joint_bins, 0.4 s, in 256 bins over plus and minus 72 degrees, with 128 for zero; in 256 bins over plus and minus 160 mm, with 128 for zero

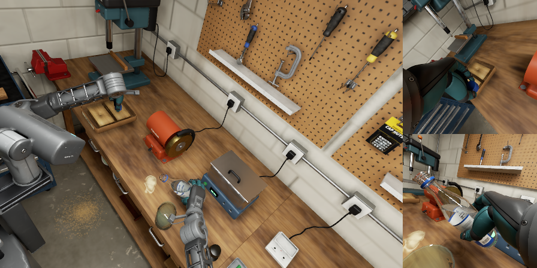R joints 81 73 -89 118 34 -17 76, 587 -188 146, 40 53 -75, 82 15 55, 56, tips 15 11 125, 21 82 125, 3 83 125, -13 83 122. L joints 88 36 -61 81 43 -114 77, 644 296 243, -2 -1 -100, -62 -79 2, 22, tips 15 -29 124, 25 -67 126, 6 -65 125, -11 -43 56. Torso joints 629. Base. Camera 82 -360 1002, 67 26 -70, 56 -79 24

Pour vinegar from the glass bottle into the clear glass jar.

163 138 89 124 185 141 54 111 128 128 128 128 128 128 128 128 128 128 128 128 128 128 128 128 128 128 128 19 128 128 128 128 128 128 128 128 128 128 128 128 127 128 128 128
